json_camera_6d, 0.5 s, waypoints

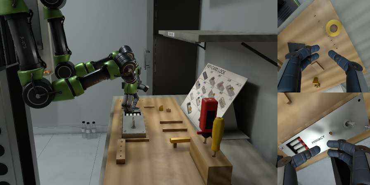R -33 85 1075, -1 97 25, -38 23 -90, 14, tips 0 -16 130, 12 15 131, -12 15 130. L -24 -15 1423, 0 96 27, 61 -22 76, 21, tips 0 20 145, 12 -19 146, -12 -19 146. Base. Camera 465, 0 -96 -27
{"right": {"position": [-0.033, 0.085, 1.075], "rotation": [0.927, 0.100, -0.362, -0.376, 0.228, -0.898], "gripper": 0.014, "thumb": [0.000, -0.016, 0.130], "index": [0.012, 0.015, 0.131], "middle": [-0.012, 0.015, 0.130]}, "left": {"position": [-0.024, -0.015, 1.423], "rotation": [-0.789, -0.165, 0.591, 0.614, -0.219, 0.758], "gripper": 0.021, "thumb": [0.000, 0.020, 0.145], "index": [0.012, -0.019, 0.146], "middle": [-0.012, -0.019, 0.146]}, "base": [0.000, 0.000, 0.000]}

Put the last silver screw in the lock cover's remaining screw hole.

{"right": {"position": [-0.071, 0.152, 0.916], "rotation": [0.927, 0.098, -0.363, -0.374, 0.160, -0.913], "gripper": 0.013, "thumb": [0.000, -0.016, 0.130], "index": [0.012, 0.015, 0.131], "middle": [-0.012, 0.014, 0.131]}, "left": {"position": [-0.024, -0.015, 1.423], "rotation": [-0.790, -0.166, 0.591, 0.614, -0.220, 0.758], "gripper": 0.021, "thumb": [0.000, 0.020, 0.146], "index": [0.012, -0.019, 0.147], "middle": [-0.012, -0.019, 0.147]}, "base": [0.000, 0.000, 0.001]}
